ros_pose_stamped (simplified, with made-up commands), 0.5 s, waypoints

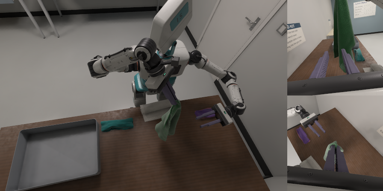R 463 -87 1359, 40 47 -79, 73 -68 -4, 4. L 506 125 1116, 12 -98 -13, -99 -12 0, 41. Base. Camera 718 -305 1888, -49 15 -86, 19 98 6
right_pose: {position: {x: 0.4629, y: -0.0869, z: 1.3591}, orientation: {x: -0.870, y: -0.372, z: -0.290, w: 0.145}}
right_gripper: {position: 0.0038}
left_pose: {position: {x: 0.5057, y: 0.1249, z: 1.1163}, orientation: {x: 0.562, y: -0.498, z: 0.494, w: 0.438}}
left_gripper: {position: 0.0412}
base: {forward: 0.0000, left: 0.0000, turn_left: 0.000}

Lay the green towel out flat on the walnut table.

right_pose: {position: {x: 0.4632, y: -0.0883, z: 1.3590}, orientation: {x: -0.908, y: -0.261, z: -0.263, w: 0.194}}
right_gripper: {position: 0.0060}
left_pose: {position: {x: 0.4982, y: 0.1237, z: 1.1164}, orientation: {x: 0.567, y: -0.485, z: 0.505, w: 0.433}}
